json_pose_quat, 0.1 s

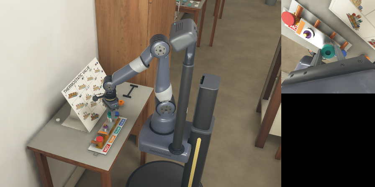R 349 110 115, 1 0 -100, 79 -61 1, 40. Base. Camera -205 1280 1218, 25 -77 -59, -95 -32 3
{"arm": {"position": [0.349, 0.110, 0.115], "rotation": [0.001, 0.898, 0.440, 0.004], "gripper": 0.040}, "base": [0.000, 0.000, 0.000]}

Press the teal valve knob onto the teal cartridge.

{"arm": {"position": [0.347, 0.110, 0.103], "rotation": [-0.001, 0.898, 0.439, 0.001], "gripper": 0.032}}
